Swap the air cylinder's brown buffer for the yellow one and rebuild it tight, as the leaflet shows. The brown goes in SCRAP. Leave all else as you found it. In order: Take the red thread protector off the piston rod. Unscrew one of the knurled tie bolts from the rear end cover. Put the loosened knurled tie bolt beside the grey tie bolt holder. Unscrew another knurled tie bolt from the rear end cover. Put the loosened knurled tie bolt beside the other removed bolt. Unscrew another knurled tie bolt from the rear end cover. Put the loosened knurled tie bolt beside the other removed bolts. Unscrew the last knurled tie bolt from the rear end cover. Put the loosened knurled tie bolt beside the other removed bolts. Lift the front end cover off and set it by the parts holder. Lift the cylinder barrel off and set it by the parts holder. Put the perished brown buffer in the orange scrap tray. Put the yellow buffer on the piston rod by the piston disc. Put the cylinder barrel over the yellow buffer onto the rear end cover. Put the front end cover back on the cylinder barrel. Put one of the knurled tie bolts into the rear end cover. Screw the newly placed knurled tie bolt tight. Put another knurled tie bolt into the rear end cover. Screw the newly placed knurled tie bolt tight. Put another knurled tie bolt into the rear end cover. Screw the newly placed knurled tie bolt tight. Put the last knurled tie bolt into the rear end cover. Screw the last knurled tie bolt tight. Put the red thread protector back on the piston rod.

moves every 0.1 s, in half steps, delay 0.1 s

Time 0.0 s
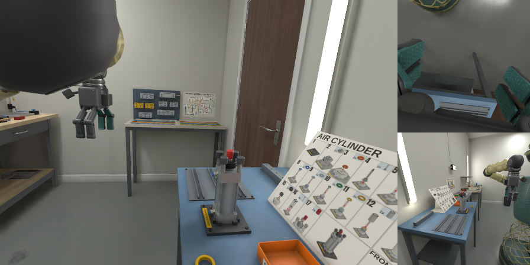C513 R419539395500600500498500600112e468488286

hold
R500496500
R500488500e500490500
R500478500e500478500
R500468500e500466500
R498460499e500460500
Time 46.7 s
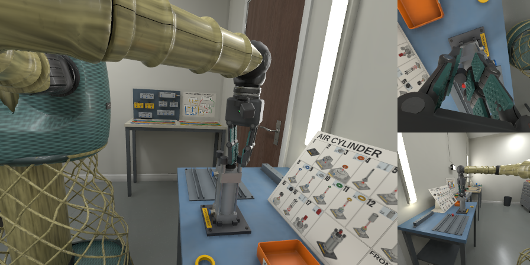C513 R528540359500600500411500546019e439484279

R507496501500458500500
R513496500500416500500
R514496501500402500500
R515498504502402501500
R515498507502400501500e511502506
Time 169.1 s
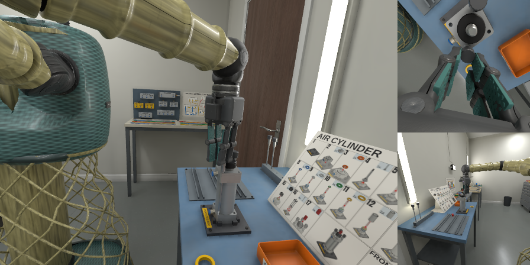C513 R515539358500600500577500437019e429472276

R514498498500402500500
R514500501502402501500
R513500503502400501500e511500506
R513500506500398500500e512504504
R513500510500400500500
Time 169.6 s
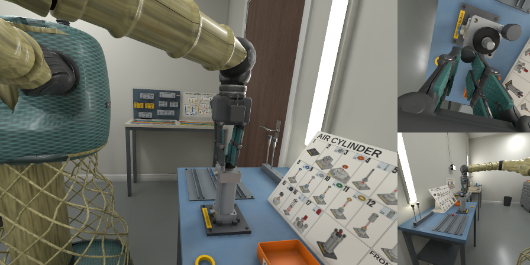C513 R519539358500600500597500525019e431471277

R510500510499418502500
R504500508500450500500
R499500504500478500510
R498500503500494500506
hold
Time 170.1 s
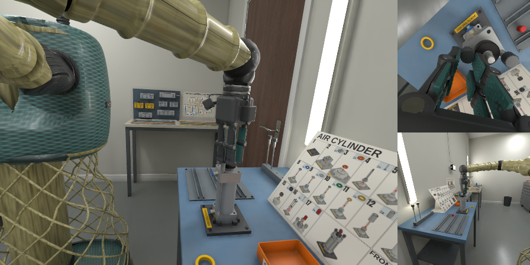C513 R521539359500600500572500570028e433471278

hold
R495498506500508500500
R487498510500524500500
R484498513500534500500
R486498514500536500500
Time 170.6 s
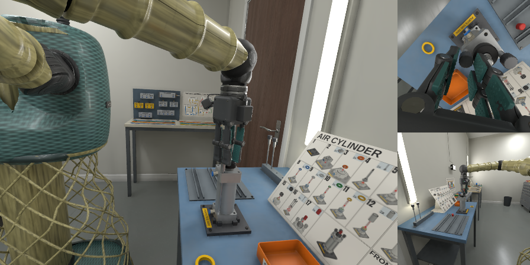C513 R519539360500600500579500561026e433471278

R492498514500528500500
R497500508500514500500
R499500504500504500484
hold
hold
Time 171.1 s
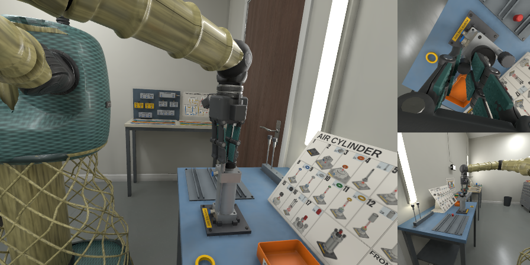C513 R518539362500600500589500547018e433470278

hold
R499500502500478500500
R499500502500438500500
R499500502500410500500
R499500502499400502500
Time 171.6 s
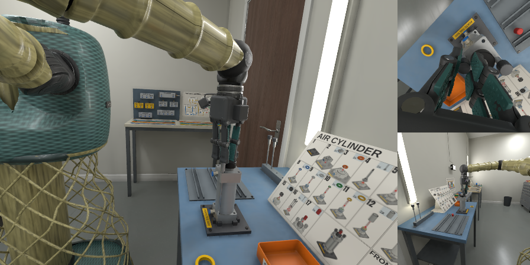C513 R518539362500600500570500571017e433470278

R499500502499412502500
R499500502500444500500e500506500
R499498502500474500500
R499494502500490500500
R499492502
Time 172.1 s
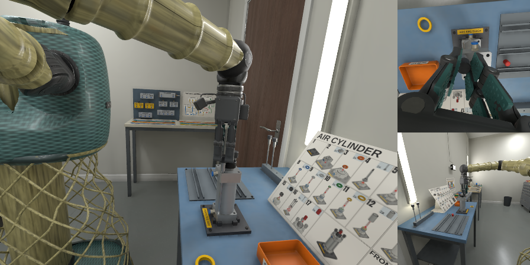C513 R518539362500600500522500598017e433471278

hold
R499496502
hold
hold
R499480502
R499460502
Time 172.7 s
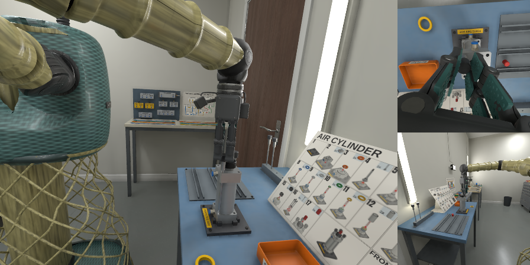C513 R518538362500600500521500598017e433471278

R499434502
R499416502
R499400502
R500392503
R500390503e504472508
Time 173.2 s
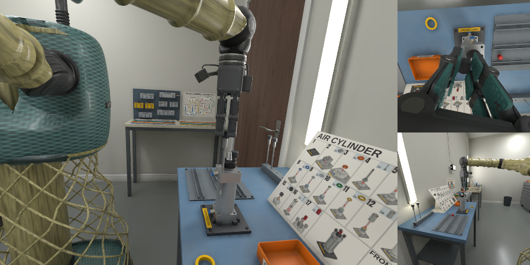C513 R518520362500600500521500598017e432466278

R501392506500502500500
R512400520500510500500
R526416538499518502500
R546450564499528502500
R560486583498538499500
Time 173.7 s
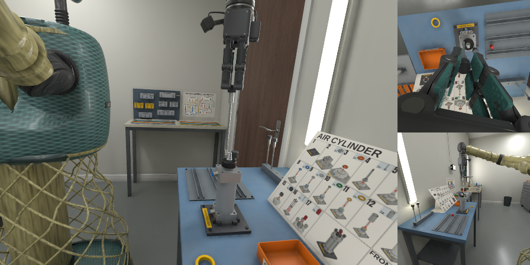C513 R521492366500600500528500596017e436454284

R565510589498542499500
R563520588501542498500
R561534584501542498500
R558544581501540498500
R558552581501538498500
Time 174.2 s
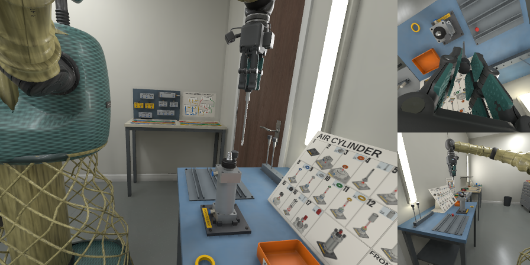C513 R538494388499600500562501579017e455441303

R558554579500538497500
R556556577500538497500
R556556577501538498500
R556556577501538498500
R556558577501538498500
